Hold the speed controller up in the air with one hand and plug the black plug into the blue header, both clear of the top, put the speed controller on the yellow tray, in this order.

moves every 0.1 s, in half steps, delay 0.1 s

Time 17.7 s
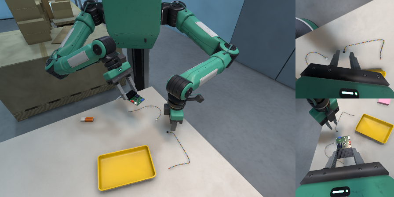C542 R480615378544583467439500421050e382612432 L524644360499600501498501400033e588592428

hold
L499498503
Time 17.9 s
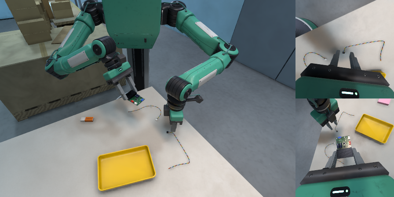C542 R480615378544583466439500421050e382612432 L524645360500600500499500400033e588593428

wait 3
L497510502500502500500
L494526501497506499500
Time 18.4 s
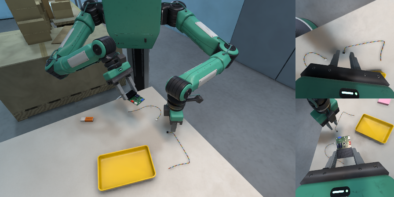C542 R480615378544583466439500421050e382612432 L524645360500600500499500400033e588593428

L492540503497510499500
L492542503500512500500
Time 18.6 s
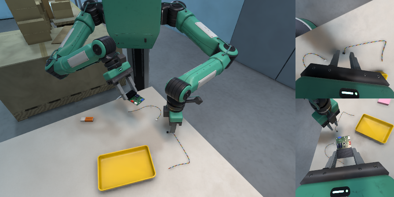C542 R480615378544583466439500421050e382612432 L524647360500600500497500400033e588594428

L495532503500508500500
L497520502
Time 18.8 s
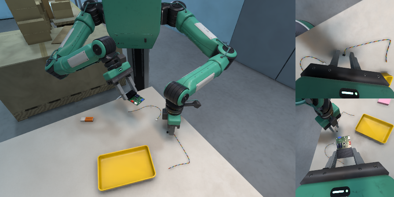C542 R480615378544583466439500421050e382612432 L523652360500600500493500400033e587596428

L499514503
L501508502
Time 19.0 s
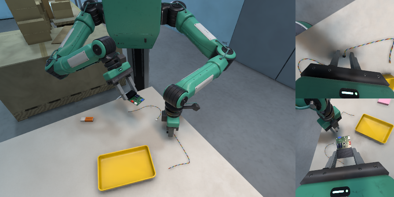C542 R480615378544583467439500421050e382612432 L523655360500600499491500400033e587597429

L501506502
R500498500
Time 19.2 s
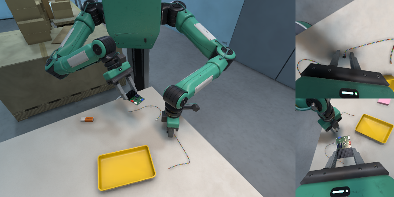C542 R480615379544583466439500421050e382612432 L523655361500600499491499400033e587597429

hold
hold
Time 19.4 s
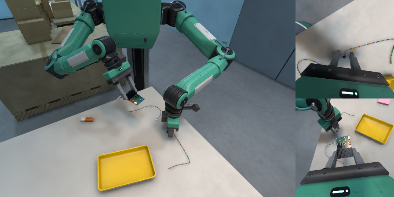C542 R480615379544583466439500421050e382612432 L523655360500600499491499400033e587597429

hold
L501502502
L501498502500500500489
hold
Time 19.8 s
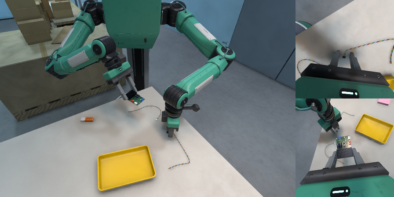C542 R480615378544583466439500421050e382611432 L523655360500600499491499400033e587597429

L502498503
hold
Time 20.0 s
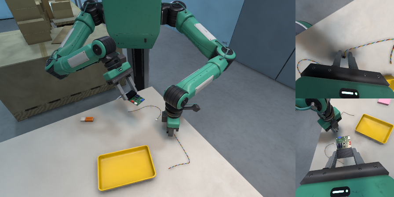C542 R480615378544583467439500421050e382612432 L523655360500600500491500400022e587597429

L501498502
hold
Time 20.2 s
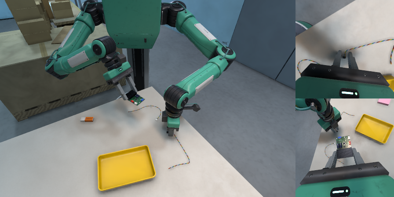C542 R480615378544583466439500421050e382611432 L523655361500600500491500400022e587597429

L500498500499500498478
hold
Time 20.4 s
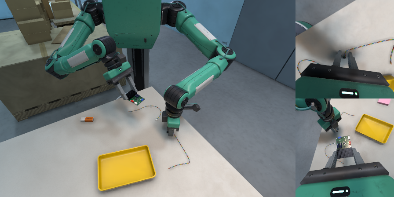C542 R480615378544583466439500421050e382611432 L523655361500600500491500400022e587597429

L499498503500500500500
hold
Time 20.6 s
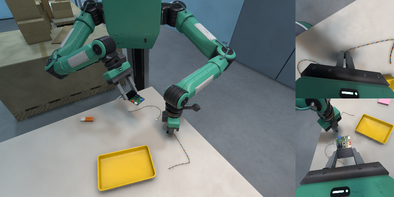C542 R480615378544583466439500421050e382611432 L524655360500600499491499400008e587597429

hold
hold
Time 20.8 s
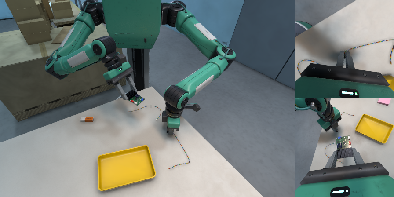C542 R480615378544583466439500421050e382611432 L524655360500600500491500400007e587597429

L497480502
L495458503500502500500
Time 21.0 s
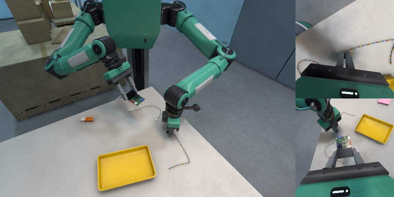C542 R480615378544583466439500421050e382611432 L524655361500600500491500400007e587597429

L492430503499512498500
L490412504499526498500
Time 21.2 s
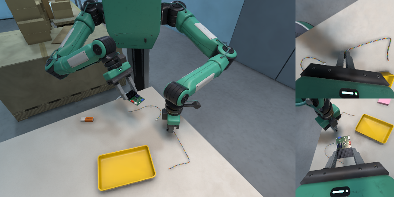C542 R480615378544583467439500421050e382611432 L523650361500600499490499400007e587596428

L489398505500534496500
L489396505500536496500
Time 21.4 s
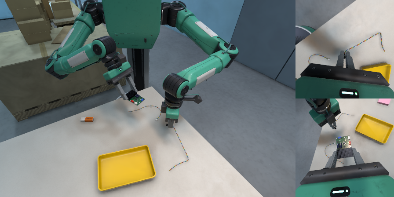C542 R480615378544583466439500421050e382611432 L522640361501600499479499402007e588592427

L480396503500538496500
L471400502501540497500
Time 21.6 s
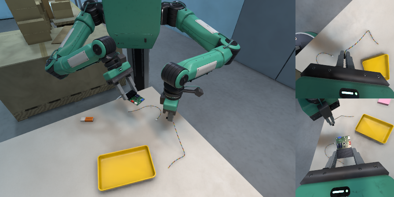C542 R480615378544583466439500421050e382611432 L521629361502600498467499406007e587587426

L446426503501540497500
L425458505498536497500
